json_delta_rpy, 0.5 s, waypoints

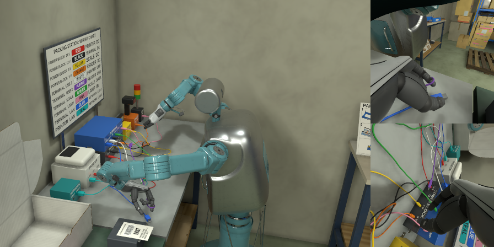R 519 -137 163, 60 -38 -70, 36 92 -19, 13, tips 15 27 125, 16 67 125, 7 44 75. L 361 418 42, -48 52 -70, 74 68 0, 17, tips 15 -24 125, 15 -69 126, 7 -43 74. Base. Camera -2 1637 974, 16 -90 -40, -98 -19 4

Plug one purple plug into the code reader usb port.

{"right": {"position": {"x": 22.5, "y": 45.4, "z": -11.9}, "rotation": {"roll": -3.0, "pitch": -1.2, "yaw": -21.1}, "thumb": {"thumb_x": 0.2, "thumb_y": 0.4, "thumb_z": -0.4}, "index": {"index_x": -0.1, "index_y": 0.3, "index_z": 0.0}, "middle": {"middle_x": -0.1, "middle_y": 0.1, "middle_z": -0.7}}, "left": {"position": {"x": -0.5, "y": 0.1, "z": -0.1}, "rotation": {"roll": 0.0, "pitch": 0.0, "yaw": -0.1}, "thumb": {"thumb_x": 0.0, "thumb_y": -0.1, "thumb_z": 0.0}, "index": {"index_x": 0.9, "index_y": -0.2, "index_z": 0.2}, "middle": {"middle_x": 0.0, "middle_y": 0.0, "middle_z": 0.1}}, "base": {"forward": 0.0, "left": -0.2, "turn_left": 0.0}}
